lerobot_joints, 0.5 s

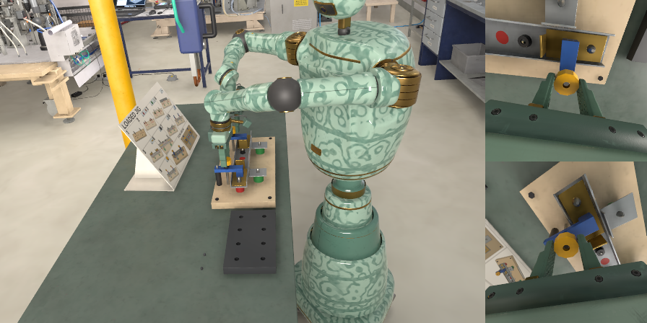R joints 88 79 -98 134 -131 96 164, 319 -323 984, 0 0 -100, -69 72 0, 36. L joints 101 -13 -112 68 -100 84 -163, 440 -114 983, 0 0 -100, 59 81 0, 37. Torso joints 382. Base. Camera 879 1043 1693, -34 -79 -50, -89 44 -8
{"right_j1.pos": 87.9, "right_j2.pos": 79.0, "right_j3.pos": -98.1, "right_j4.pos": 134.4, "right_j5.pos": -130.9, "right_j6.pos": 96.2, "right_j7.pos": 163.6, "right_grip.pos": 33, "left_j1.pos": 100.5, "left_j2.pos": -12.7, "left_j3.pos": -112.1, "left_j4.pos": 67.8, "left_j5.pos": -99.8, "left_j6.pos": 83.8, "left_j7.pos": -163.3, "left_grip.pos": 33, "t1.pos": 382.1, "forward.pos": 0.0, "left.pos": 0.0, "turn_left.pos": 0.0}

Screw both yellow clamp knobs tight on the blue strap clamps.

{"right_j1.pos": 88.0, "right_j2.pos": 79.1, "right_j3.pos": -98.2, "right_j4.pos": 134.4, "right_j5.pos": -130.9, "right_j6.pos": 96.2, "right_j7.pos": 161.5, "right_grip.pos": 43, "left_j1.pos": 100.3, "left_j2.pos": -12.4, "left_j3.pos": -111.9, "left_j4.pos": 68.1, "left_j5.pos": -100.0, "left_j6.pos": 83.4, "left_j7.pos": -161.1, "left_grip.pos": 42, "t1.pos": 382.1, "forward.pos": -0.3, "left.pos": -0.1, "turn_left.pos": 0.0}
